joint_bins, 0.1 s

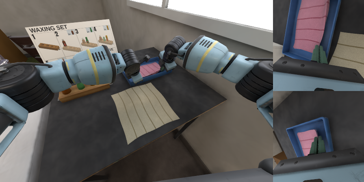R joints 123 29 -88 66 -112 69 -67, 754 -232 29, 46 -3 -89, -85 -31 -43, 2. L joints 126 5 -97 71 67 -61 0, 682 -55 26, 51 -20 -84, -84 -33 -43, 2. Torso joints 250. Base. Camera 239 -8 399, 67 -7 -74, -10 -100 0

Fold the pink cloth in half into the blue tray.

128 128 128 128 128 128 128 31 127 129 129 128 128 129 128 30 128 128 128 128
